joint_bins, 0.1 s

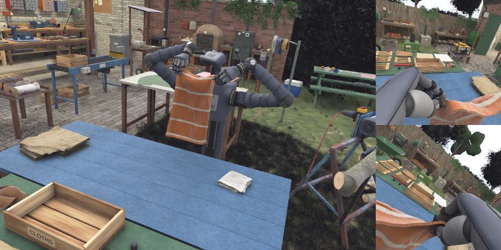R joints 137 37 -72 114 83 -102 74, 420 -106 1281, 42 0 -91, 91 1 42, 0, tips 15 41 124, 22 51 126, 4 47 126, -13 47 122, -28 49 109. L joints 121 62 -65 118 102 -67 85, 416 120 1280, 12 -77 -63, -99 -2 -17, 0, tips 14 -45 124, 22 -56 127, 4 -42 123, -12 -46 122, -27 -49 109. Torso joints 590. Base. Camera 1919 585 1621, -86 -35 -38, -41 91 9

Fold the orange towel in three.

132 129 128 129 132 127 129 0 128 128 128 128 128 128 128 128 128 128 128 128 128 128 128 130 129 129 130 130 126 130 1 128 128 128 128 128 128 128 128 128 128 128 128 128 128 128 129 128 128 128
